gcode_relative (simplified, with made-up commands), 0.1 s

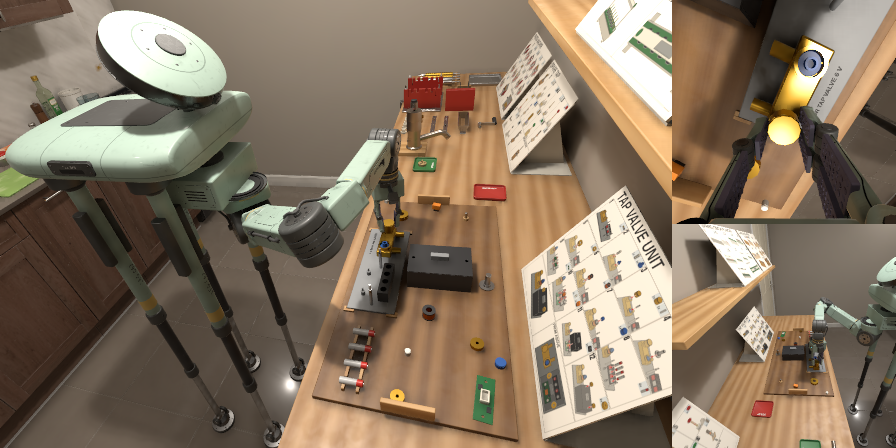R 565 146 75, 0 0 -100, -92 -38 0, 33. Base. Camera 723 -694 727, -28 75 -60, 96 26 -12

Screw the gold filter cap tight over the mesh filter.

G91 G1 X0.0 Y0.0 Z0.0 A0.0 B0.0 C0.0 S48.5
